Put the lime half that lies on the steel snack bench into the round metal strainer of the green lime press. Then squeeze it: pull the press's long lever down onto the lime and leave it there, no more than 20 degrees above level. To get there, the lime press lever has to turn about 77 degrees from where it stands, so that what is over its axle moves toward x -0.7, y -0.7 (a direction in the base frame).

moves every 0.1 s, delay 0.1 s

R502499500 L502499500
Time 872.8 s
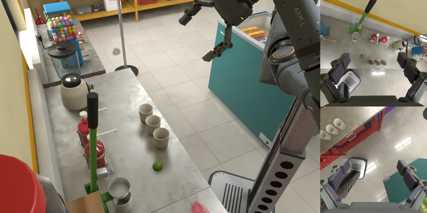C542 R573605575459591505519503598106e660600589 L518574392434575503455457578106e590589345

L501500500
L497503503501501500500
L490508508502502499500
R501500499 L481516515504503497500
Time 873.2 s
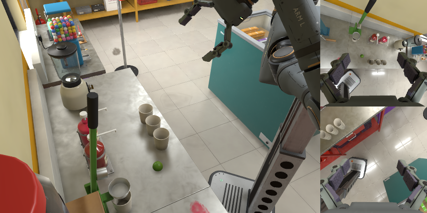C542 R573605576459591505519503598106e660600589 L518574392434575504455457578106e590589345

L472525523505504496500
L465535531507505494500
L460546540510506493500
R501499500 L458558548513507490500e455529508
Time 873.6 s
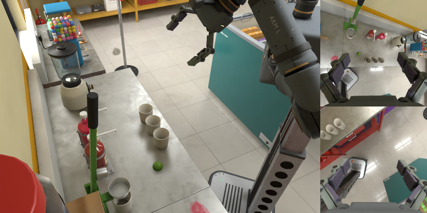C542 R573605575459591505519502598106e659600589 L509582400438578511457455578106e582592346

L458569556516507489500e451540511
L462581562519506486500e454549514
L469592567521504484500e457562518
L477602569523503483500e465573521
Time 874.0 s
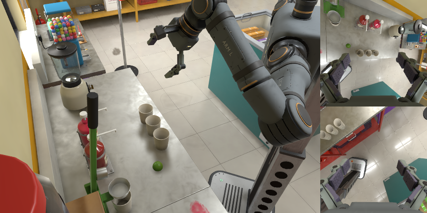C542 R573605575459591506519502598106e660600589 L495604417450582528456448573106e568602349

Re499502501 L485610568523501483500e476582525
L492615563521500485500
L497620553516501491500
L498623539508502499500
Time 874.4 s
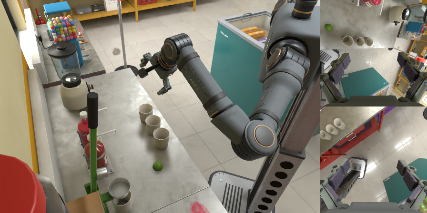C542 R572605575459591506519502598106e660600589 L489638437465581548447441561106e559625356

L499623522498504509500
L502617504488507516500
L506607490480509521500
L511597480473511522500
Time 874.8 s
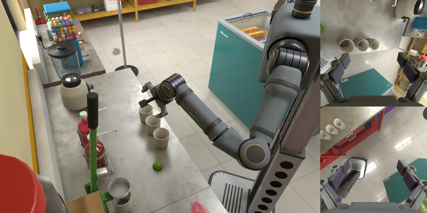C542 R572605575460591505519502598106e660600589 L488675445462578549454438564106e567653365

L516587473469512520500
L521577470467512518500
L525568468467512515500
L528559469467512512500
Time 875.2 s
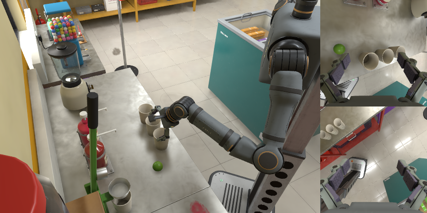C542 R573605575460591505519502598106e660600589 L493702437449581530476453585106e585667373

L530550470469512509500
L530542472471511506500
L528533475475510504500
L524526480479508502500
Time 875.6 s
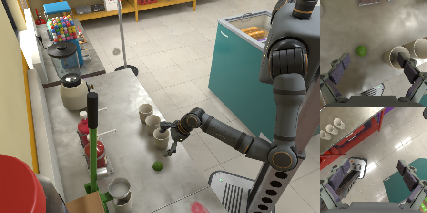C542 R573605576459591505519503598106e660600589 L501718429444582510491482598106e602673380

L519518484484506501500
L514512489489504501500
hold
L504503497497501500500
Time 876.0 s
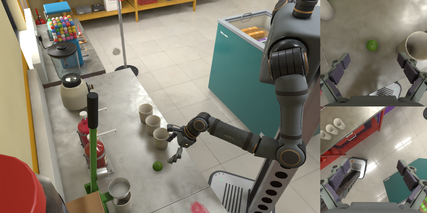C542 R573605576459591505519503598106e660600589 L507724424443582500498499600106e610674384

hold
L501500499
hold
hold
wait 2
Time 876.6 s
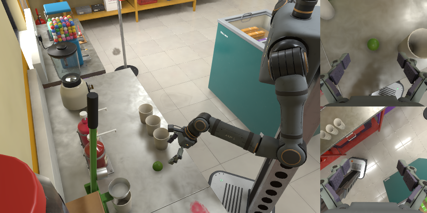C542 R573605576459591505519503598106e660600589 L508725424443582499499500600106e612675385

L501499498
L501498498
hold
hold
hold
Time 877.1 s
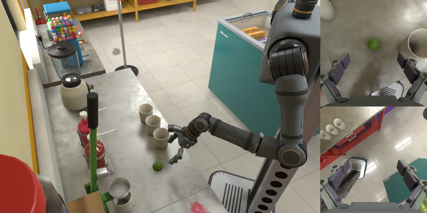C542 R573605576459591505519503598106e660600589 L508725423443582499499500600106e611674385

L496507499500500500470
L490516499
L482529499
L477537499
L474541498
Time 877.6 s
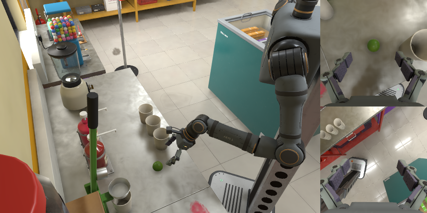C542 R573605576459591505519503598106e660599589 L505729423443582499499501600093e610676387

L475540498
L479533498
L485525499
L491515499
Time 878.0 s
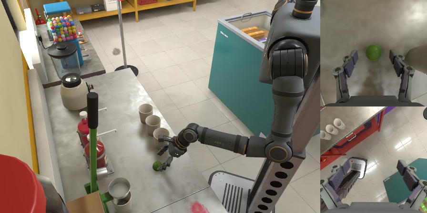C542 R573605576459591505519503598106e660599589 L497741423443582499499500600076e604679393

hold
hold
L500500499501500500465
L501499499
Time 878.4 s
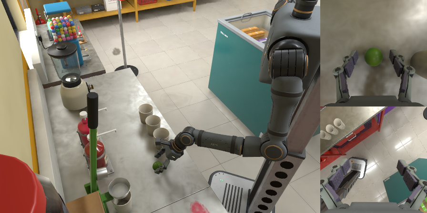C542 R573605576459591505519503598106e660599589 L495745423443582499499501600076e601680395

hold
L501499499
hold
hold
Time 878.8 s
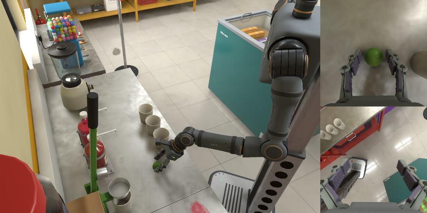C542 R573605576459591505519503598106e660599589 L495745423443582500499500600052e601679395

hold
hold
hold
hold
L498489496500498500500
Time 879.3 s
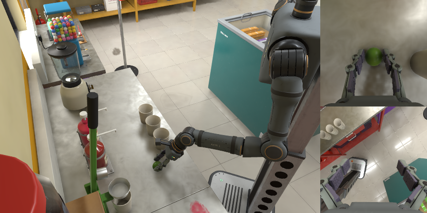C542 R573605576459591505519503598106e660599589 L495745423443582500499500600044e601679395

L495476492500495500500
L492459486500491500500
L489447482500489500500
L488439480499487500500
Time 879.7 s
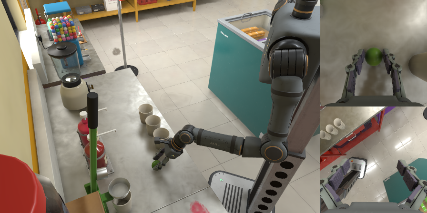C542 R573605576459591505519503598106e660599589 L493740421443582497495500600044e600679393

L486436478499486500500
L485435477499485500500
L484435474500484501500
L480438470500483501500
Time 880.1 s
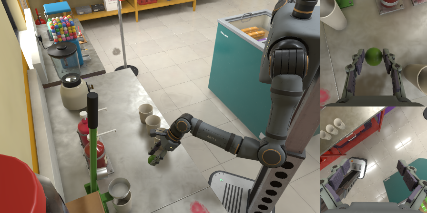C542 R573605576459591505519503598106e660599589 L489721415444582489481500598044e594675385

L477443464500482500500
L471453456499481500500
L467463450499481500500
L464476445500482500500
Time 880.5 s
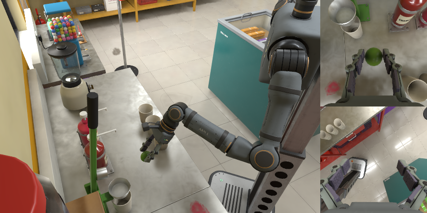C542 R573605576459591505519503598106e660599589 L482703405447582479463500593044e581668375

L463487443500483500500
L463496443500484501500
L465502446499486501500
L471504455499488501500
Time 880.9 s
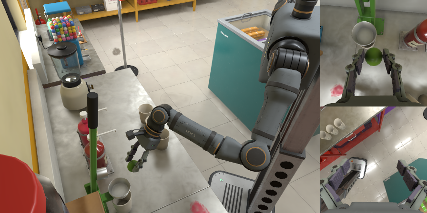C542 R572605575459591505519503598106e660599589 L471698388452583470447500584044e571660371

L478505466499491501500
L487503479
hold
hold
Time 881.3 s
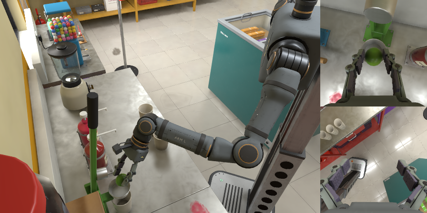C542 R572605575459591505519502598106e660599588 L462699376456582464437500578044e565659373

L502500499500500500500
L502499500
hold
L499503499
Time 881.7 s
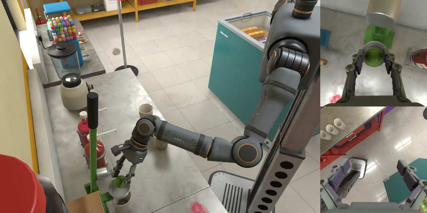C542 R573605575459591505519502598106e660599588 L462699375456582463437500577044e565659373

L497510497
L495518496
L495522496
L496522497
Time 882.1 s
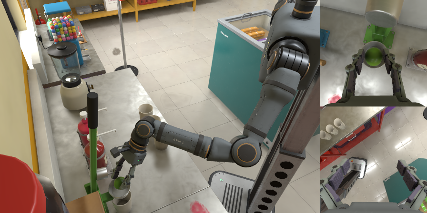C542 R573605575459591505519502598106e660599588 L461702374456582464437500577044e564660375

L498519498
L500514499500500501510
L501508500500500501505
hold
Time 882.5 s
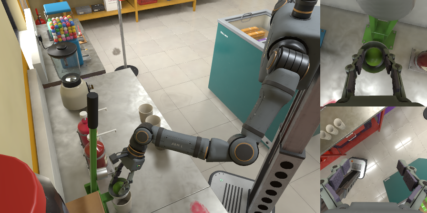C542 R572605575459591505519502598106e660599588 L459709374456582464437500577044e564662378

L501500500500500500500
hold
hold
hold
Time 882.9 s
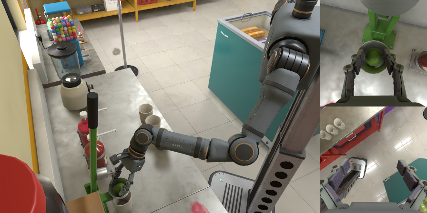C542 R573605575459591505519502598106e660599588 L459709374455582464437500577049e564663378

hold
L504488501500499501500
L507475503499499502515
L513458505498498504500
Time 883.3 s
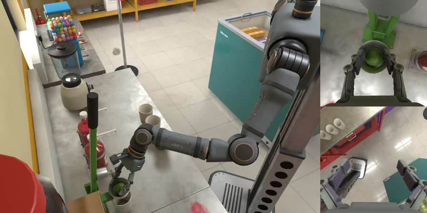C542 R572605575460591505519502598106e660599588 L459708374456582463436500577049e564662378

L518446507497497505500
L521438508496497506500
L520433509496496506500
L515430508496496506500
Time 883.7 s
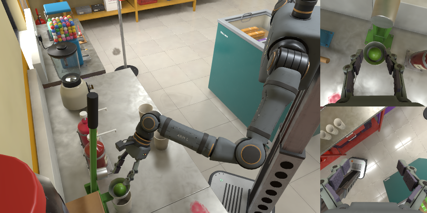C542 R573605575460591505519502598106e660599588 L464693376452578460434499575055e567658371

L509429508496496506500
L502428507496496506500
L497428506496496506500
L495427505496496506500
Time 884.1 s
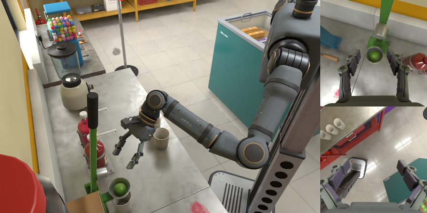C542 R573605575459591505519502598106e660599588 L467671379449573455432497573064e565651365

L494427505496496507500
L494427505496496507500
L493427504496496507500
L490428500496496507500
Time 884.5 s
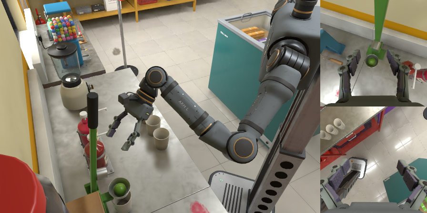C542 R572605575459591505519502598106e660599588 L464649381446567450429495570064e557649370

L486431494496497506500
L481436485
L478444477498498503500
L479456475
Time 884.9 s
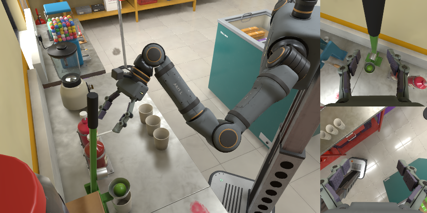C542 R573605576459591506519502598106e660599588 L460628379444563446427494568064e546647379

L482469477
L489481484499500501500
hold
hold
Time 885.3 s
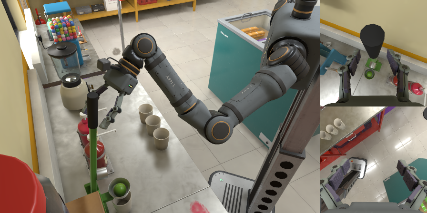C542 R572605575459591506519502598106e660599588 L454619372444562445427493568064e540641383

L501498499499500500460
L501499500500500500460
L501499500500500500460
L501499499500500500460
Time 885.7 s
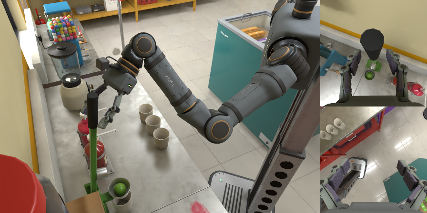C542 R573605575459591505519503598106e660599588 L454618372444562445427494568056e540640383

L501499499500500500467
hold
hold
hold
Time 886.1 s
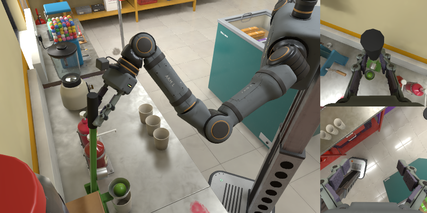C542 R573605575459591505519502598106e660599588 L454618372444562445427494568027e539640383

hold
hold
L506501502498500503500
L512503505496500507500
L521505509493500511500
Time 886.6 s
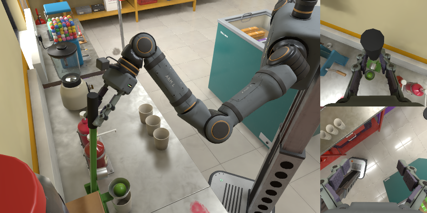C542 R572605575459591505519502598106e660599588 L454618372443561444427493568027e540640383

L528508512491500514500
L534511515489499516500
L539515517488499518500
L543519519488499519500
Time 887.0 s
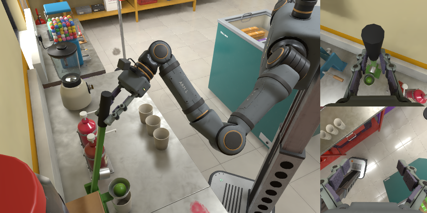C542 R573605575460591505519503598106e660599588 L462621376435545438427489568027e548645375

L546522521488500519500
L548527522489500519500
L549531523489500520500
L550537523490500520500
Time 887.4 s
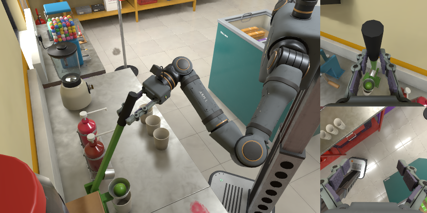C542 R573605575460591505519503598106e660599588 L476627382429521433430482569027e563649365

L551542524492501519500
Re497504502 L550546523494501517500
L549550522496502515500
L546553520498503513500
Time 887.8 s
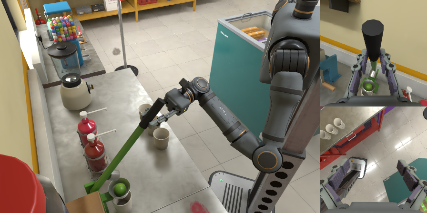C542 R573605575460591506519502598106e660599588 L491639390426497432435475572027e585669375

L543556519499504511500
L540559517501505508500
L536562515502507505500
L533565513504508502500
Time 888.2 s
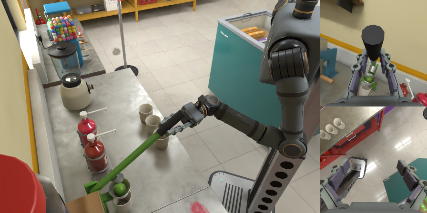C542 R573605575460591506519502598106e660600589 L505656396425484436442468575027e618677397

L529567512505510500500
L524568509507511497500
L520567507507512494500
L515561505507512492500
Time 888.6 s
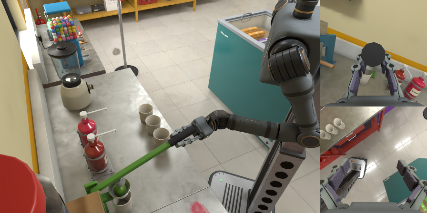C542 R573605575460591506519502598106e660600589 L514676399419486443451463579027e635672404

L510553503506511492500
L506541501505509493500
L503530500504507494500
L501518500
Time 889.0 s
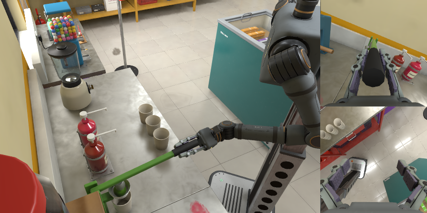C542 R573605576459591505519503598106e660600589 L518692400412495452458462582027e639668401

hold
L500508500
hold
hold
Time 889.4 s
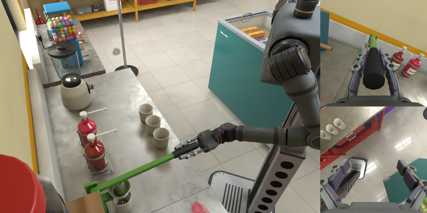C542 R573605576459591505519503598106e660600589 L518694400411496454459461582027e639668399

hold
L499501500501500498537
L499495499500498500500
L502486497499497502500
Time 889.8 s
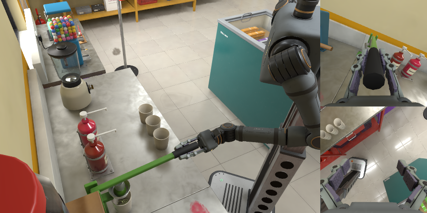C542 R573605576459591505519503598106e660600589 L518694400411497454459461582028e639668399

L507475494497496505500
L514463490496496508500
L520454487494495511500
L523445484493494513500
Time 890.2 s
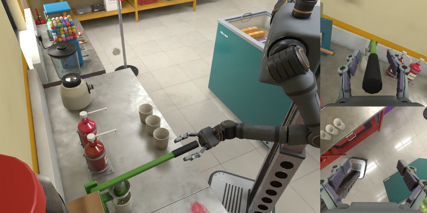C542 R572605576460591505519503598106e660600589 L520687399413491451457462582064e641667399

L524442483493494514500
L523442484493494514500
L521446485493494513500
L518455487494494511500
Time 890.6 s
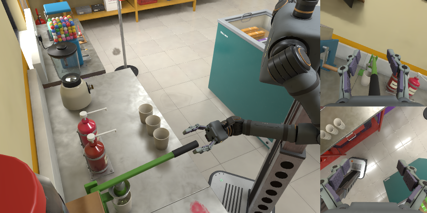C542 R573605576459591505519503598106e660600589 L527669394419476447458462582064e645662395

L514465490495495509500
L509478493
hold
hold
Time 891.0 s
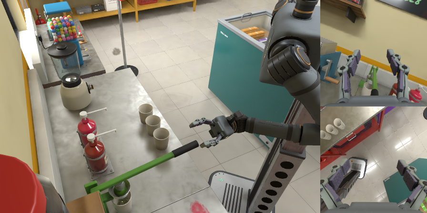C542 R573605576459591505519503598106e660600589 L531659392424466445457462582064e646659390

hold
hold
L501500499
hold
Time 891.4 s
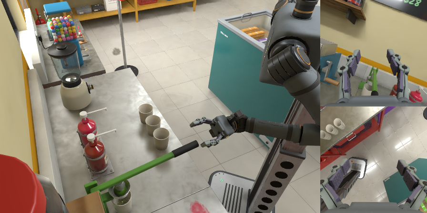C542 R573605576459591505519503598106e660600589 L531658392424466445457462582064e646659390

hold
hold
hold
hold
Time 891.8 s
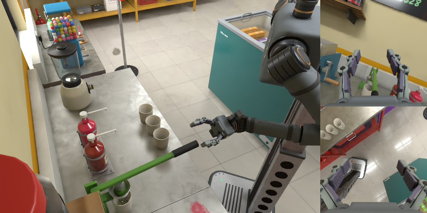C542 R573605576459591505519503598106e660600589 L531658392424466445457462582064e646659390

hold
hold
hold
hold
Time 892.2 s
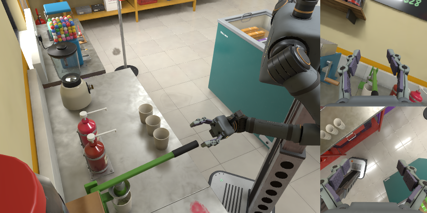C542 R573605576459591505519503598106e660600589 L531658392424466445457462582064e646659390

hold
hold
hold
hold
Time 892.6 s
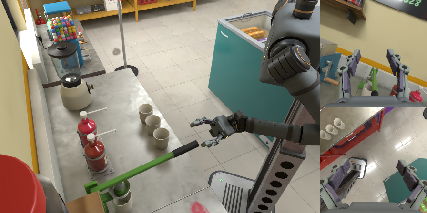C542 R573605576459591505519503598106e660600589 L531658392424466445457462582064e646659390

hold
hold
hold
hold
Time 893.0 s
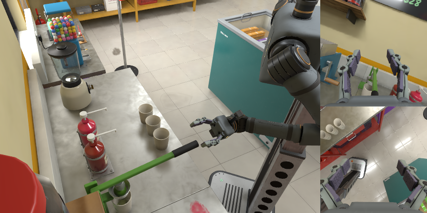C542 R573605576459591505519503598106e660600589 L531658392424466445457462582064e646659390

hold
hold
hold
hold
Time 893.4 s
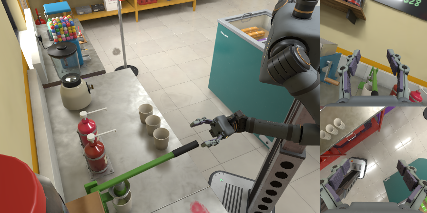C542 R573605576459591505519503598106e660600589 L531658392424466445457462582064e646659390

done
